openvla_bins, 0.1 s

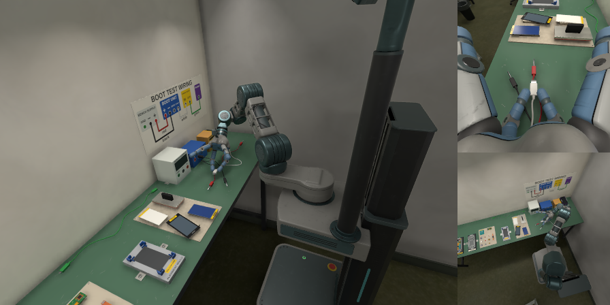R -65 67 1073, -16 93 -34, -48 22 85, 130, tips 0 -126 136, 126 0 136, 0 23 162, -23 0 161. Base. Camera 635, -9 -87 -49

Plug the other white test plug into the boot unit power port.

127 130 125 128 128 128 200 128 128 128 128 128 128 128 128 128 128 128 128 128 128 128
